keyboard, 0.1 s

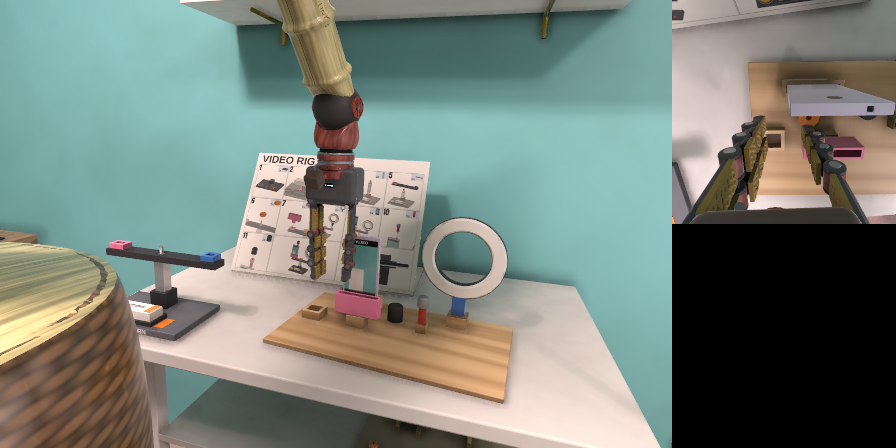R 1 250 767, 0 100 0, 93 0 -37, 40. Camera 1142, 1 22 98, 100 -3 0

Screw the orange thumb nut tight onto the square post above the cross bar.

> d10 f9 s3 e3
